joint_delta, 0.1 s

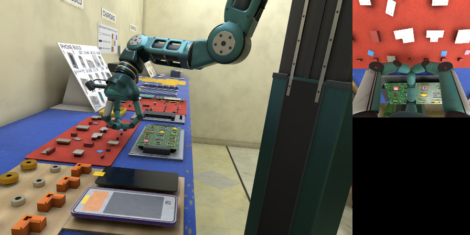R joints 50 8 84 40 -89 94, 359 -226 36, 0 0 -100, -81 -58 0, 7, tips 0 -12 136, 10 6 137, -10 6 137. Torso joints 813. Base. Camera 474 457 262, -38 -89 -25, -93 37 9

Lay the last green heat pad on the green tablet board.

R509422610501468514493t500501499i498499499m502499499 B500500500
